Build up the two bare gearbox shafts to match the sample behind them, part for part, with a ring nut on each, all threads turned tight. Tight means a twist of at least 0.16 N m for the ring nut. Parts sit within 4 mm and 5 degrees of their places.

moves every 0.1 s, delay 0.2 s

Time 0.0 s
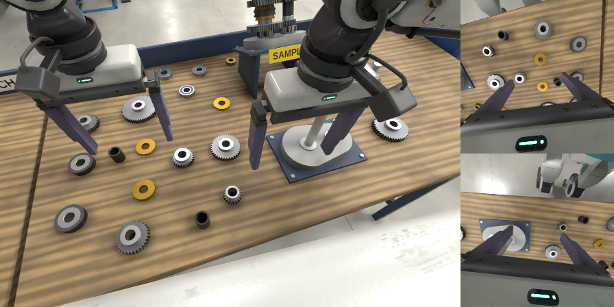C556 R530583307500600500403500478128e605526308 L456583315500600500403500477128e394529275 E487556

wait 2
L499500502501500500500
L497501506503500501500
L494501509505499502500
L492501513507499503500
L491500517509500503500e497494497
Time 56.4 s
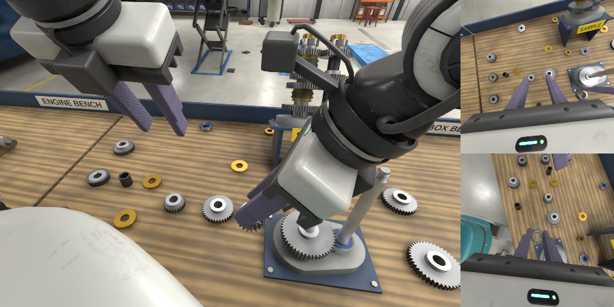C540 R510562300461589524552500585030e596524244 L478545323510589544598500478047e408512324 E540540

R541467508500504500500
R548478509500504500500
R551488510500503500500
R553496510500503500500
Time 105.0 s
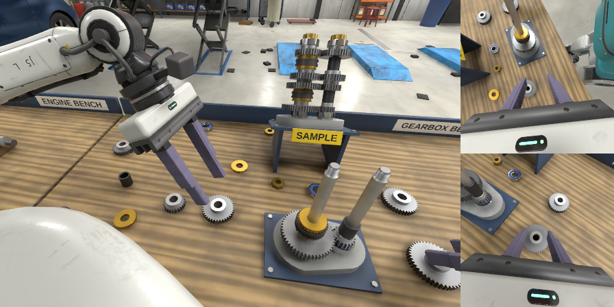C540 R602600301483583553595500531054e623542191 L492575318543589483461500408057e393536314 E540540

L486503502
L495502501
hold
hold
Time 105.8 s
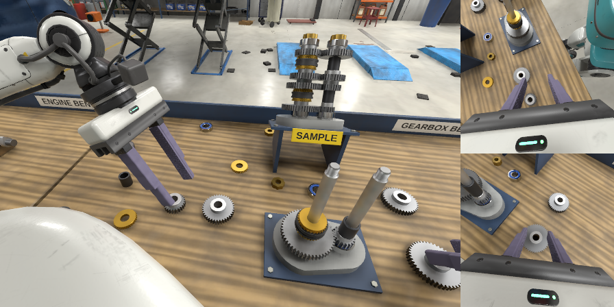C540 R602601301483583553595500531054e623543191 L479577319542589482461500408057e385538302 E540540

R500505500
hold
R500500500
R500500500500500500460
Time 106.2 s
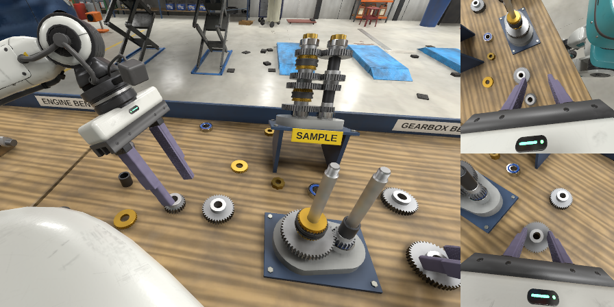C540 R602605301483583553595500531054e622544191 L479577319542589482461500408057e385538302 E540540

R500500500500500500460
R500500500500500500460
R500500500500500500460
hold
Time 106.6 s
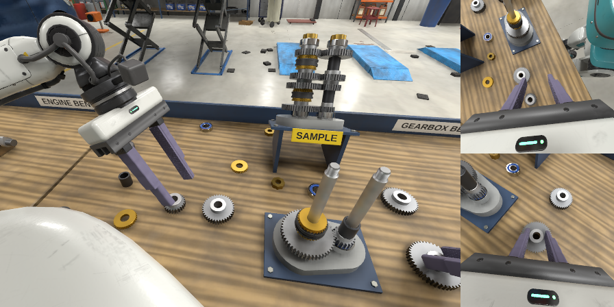C540 R602605301483583553595500531038e622544191 L479577319542589482461500408057e385538302 E540540

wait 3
R501486500
R500472500
R496459502
R492454501
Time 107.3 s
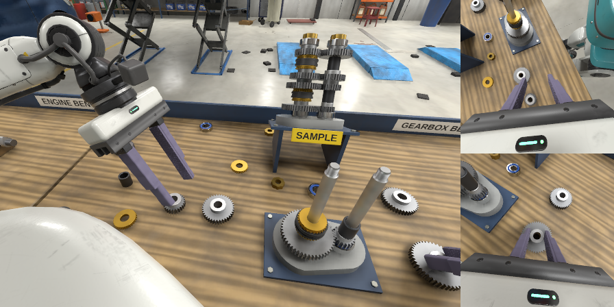C540 R602603301483583553595500531038e622544190 L479577319542589482461500408057e385538302 E540540

R487449503501501500500e501479505
R482448503e500476508 Le500504501
R480448504501501500500e499478509
R480448503e498479510
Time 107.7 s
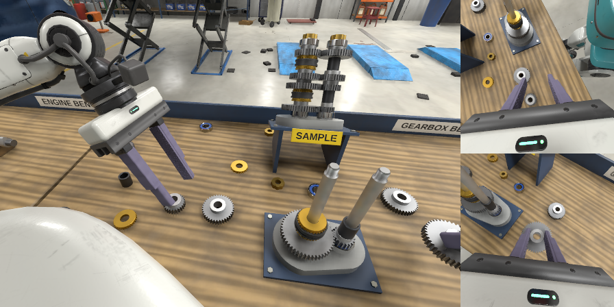C540 R598583302483583553595500530038e623537192 L479577319542589482461500408057e385538302 E540540

R479448503501501500500e496475513 L500500499
R478450503e495475513
R474451505501501500500e493475517
R469456505e491475519
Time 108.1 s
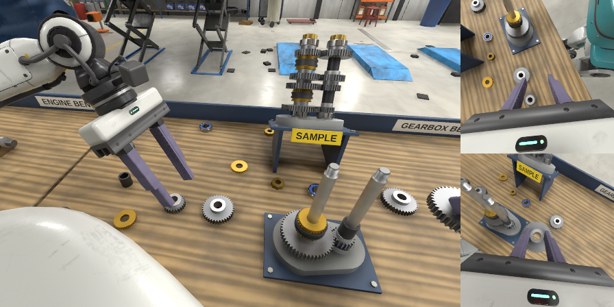C540 R589562303484583553596500528038e622527197 L479577319542589482461500408057e385539302 E540540

R461466506501501500500e490477521
R454476507e488479524
R449487508500501500500e487483526
R447495508500501501500e484484528
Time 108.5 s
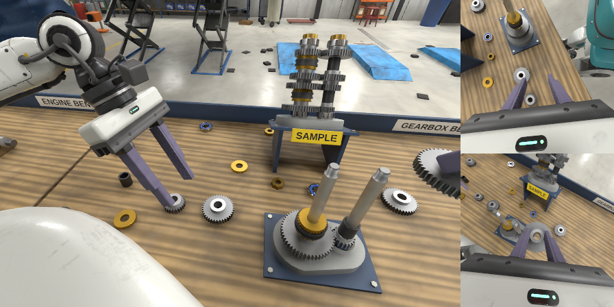C540 R571545306485583554596500527038e616514208 L479577319542589482461500408057e385539302 E540540

R447499507501501501500e482484527
R449499507501501500500
R457499506
R468499505
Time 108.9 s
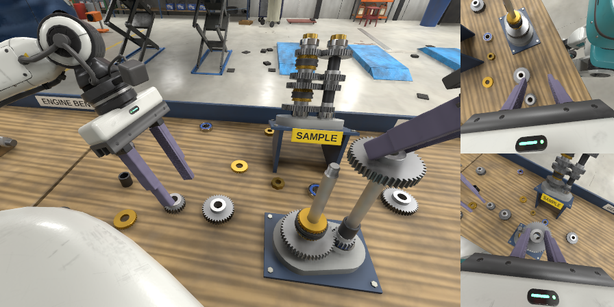C540 R548544309486583554597500525038e609506221 L479577319542589482461500408057e385539302 E540540

R484499502
hold
R500497499
hold
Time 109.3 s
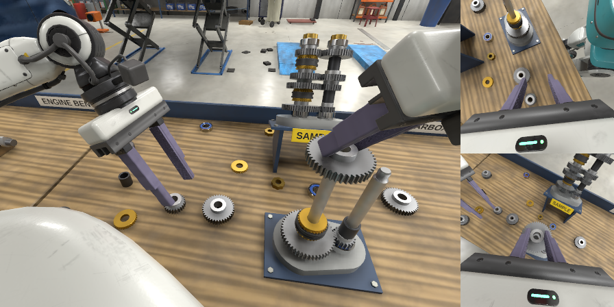C540 R540544311486583554597500525038e604504226 L479577319542589482461500408057e385539302 E540540

hold
hold
R501505499
R501512499
R500516499
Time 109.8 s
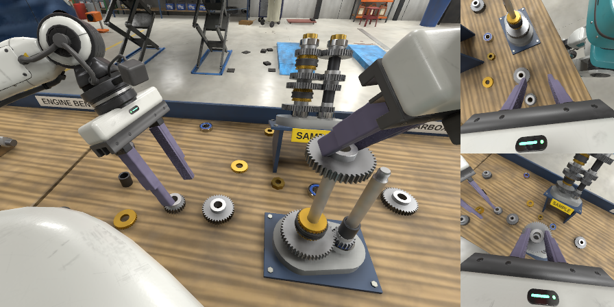C540 R540544311486583554597500525038e604504226 L479577319542589482461500408057e385539302 E540540

R500516500
R500518499
R500523499500501500500
R501532499
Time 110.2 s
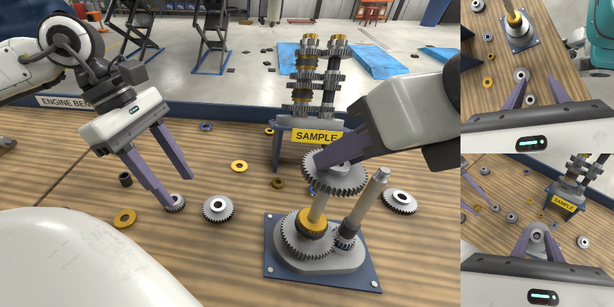C540 R540552311486583554597500525038e606507226 L479577319542589482461500408057e385539302 E540540

R501538499
R500541499e504516503
R500538499e503516504
R500529499e502514503
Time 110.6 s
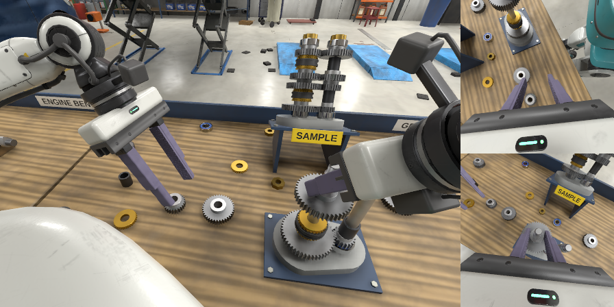C540 R540567311486583554597500524038e608514227 L479577319542589482461500408057e385539302 E540540

R500521500500500500510e501509502
R500510500500500500509
hold
R500501499
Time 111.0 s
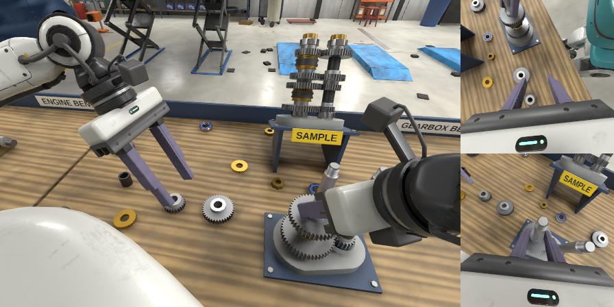C540 R540580311486583555597500524038e609520229 L479577319542589482461500408057e385539302 E540540

hold
hold
R500501499
hold
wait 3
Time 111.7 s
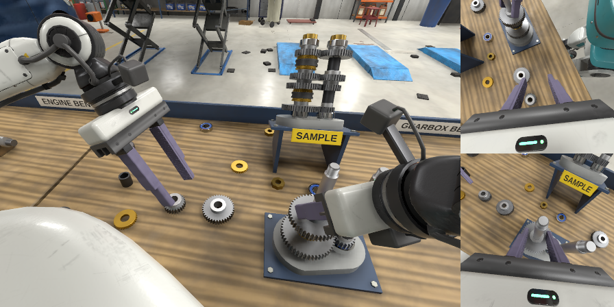C540 R540580311486583554597500524047e609520229 L479577319542589482461500408057e385539302 E540540

R504494487 L496509507501504502497
R509488474 L492519513502508505500
R518484467 L489527518504511507500
R526483466 L486532521505513508500
R537487474 L485534523505514508500
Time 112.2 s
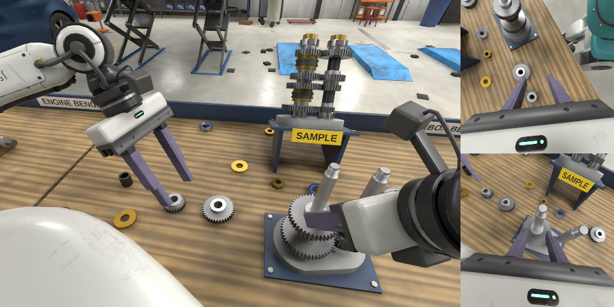C540 R544575302486583555597500524047e613518220 L476585324534592481452500412057e387538305 E540540

R546492486 L486532522506513508500
R551497497 L489527518506511507500
R551499504e507508470 L491519514505508505500
R551500507e504506477 L495510508
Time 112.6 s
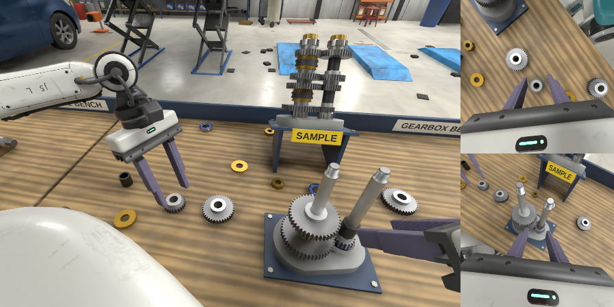C540 R562571294486583555597500524047e620522201 L471598333520596482435500424054e390536310 E540540

R551500508 L498503503501501500500
R552502508 L500500500
R552502508
R551501508
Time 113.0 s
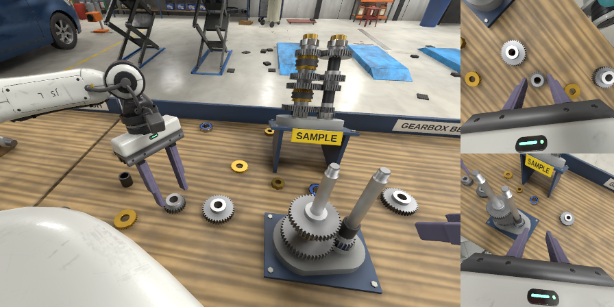C540 R585572298486583554597500524047e622525192 L469601335518597484433500426054e391536311 E540540

R550502508
R550506508
R548510507
R540511506
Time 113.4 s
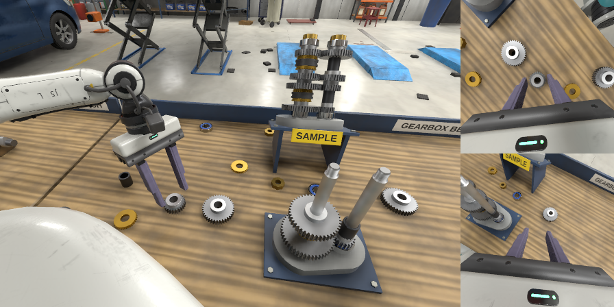C540 R604573301486583554597501525047e623528190 L469601335518597484433500426054e391536311 E540540

R529510505
R515506503500500499500
hold
hold
